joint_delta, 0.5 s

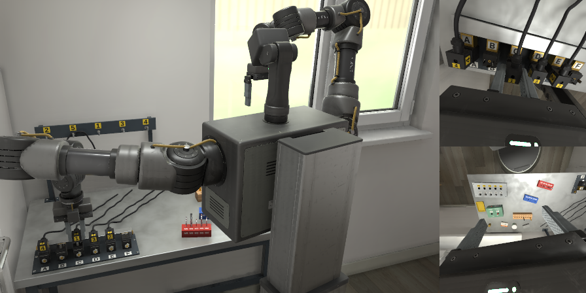R joints 159 26 -97 126 -64 63 -158, 285 -138 477, 0 0 -100, 0 100 0, 110. L joints 108 68 -125 114 -70 -2 -58, 413 469 78, 1 0 -100, -21 -98 0, 27. Torso joints 724. Base. Camera -702 637 806, 79 -49 -37, -52 -85 2

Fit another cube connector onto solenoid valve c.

L489494498493507498499473 B500500500
